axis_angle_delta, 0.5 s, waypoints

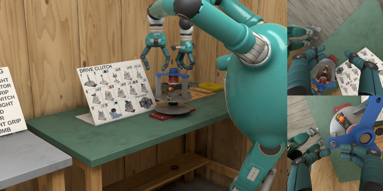R 369 -66 251, -1 -1 -100, 80 -60 0, 20, tips 0 -19 129, 12 18 130, -12 18 131. L 408 239 316, 1 0 -100, 95 33 1, 50, tips 0 34 145, 12 -33 147, -12 -33 146. Base. Camera -166 1655 604, 39 -88 -26, -91 -41 -1

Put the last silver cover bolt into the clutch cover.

right position: 2.1 -11.1 -0.1; rotation: 0.01 0.00 1.00 22.9; gripper: 2.0; thumb: 0.0 0.0 0.0; index: 0.0 0.0 0.0; middle: 0.0 0.1 0.0
left position: 0.0 0.0 0.0; gripper: 5.0; thumb: 0.0 0.0 0.0; index: 0.0 0.0 0.0; middle: 0.0 0.0 0.0
base: 0.0 0.0 0.0
